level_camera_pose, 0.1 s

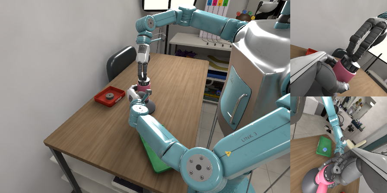R -5 347 639, 0 100 2, -20 2 -98, 20, tips 15 29 124, 25 64 126, 7 65 125. L -6 425 640, 53 22 82, 84 0 -54, 52, tips 15 -12 124, 21 -79 126, 4 -79 126. Base. Camera 541, 0 59 81, 100 0 0
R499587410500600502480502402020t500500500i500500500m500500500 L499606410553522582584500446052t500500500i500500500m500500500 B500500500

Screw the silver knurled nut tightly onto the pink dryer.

R499587410499600501445500417005t501512497i498493498m500495498 L498606410553522582584500446037t504463491i499525495m500514496
